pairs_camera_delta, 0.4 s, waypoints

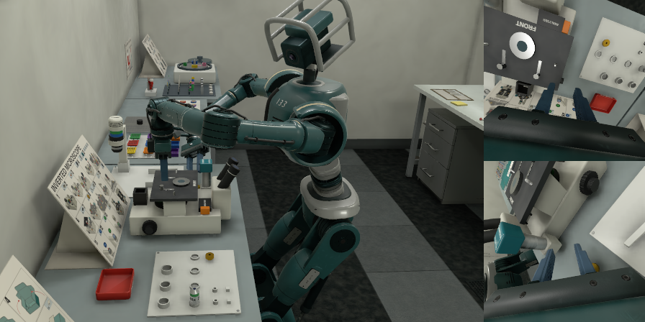R -180 39 1822, 3 90 -44, -79 29 55, 38. L -236 39 1463, -1 92 40, 15 39 -91, 36. Base. Camera 847, 3 -92 -39

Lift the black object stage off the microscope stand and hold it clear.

R: position x=+0 y=-10 z=-15 rotation rx=-16.9 ry=+17.2 rz=-13.8 | L: position x=-30 y=-39 z=+76 rotation rx=-0.5 ry=+31.5 rz=+14.1 | base forward=+0 left=+0 turn_left=+0.0
